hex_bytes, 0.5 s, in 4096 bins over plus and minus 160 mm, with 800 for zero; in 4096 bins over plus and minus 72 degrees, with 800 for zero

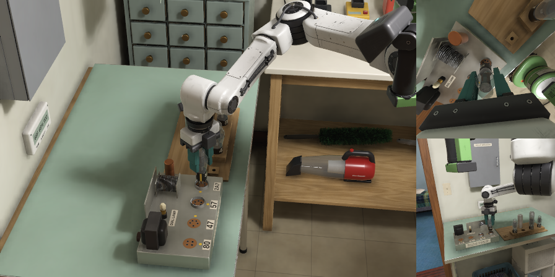R -33 1140 1364, 1 100 0, 75 0 67, 36. Base. Camera 1270, -1 61 79, 100 1 0

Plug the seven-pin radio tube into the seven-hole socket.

80F8048618007FF800FFF800800800
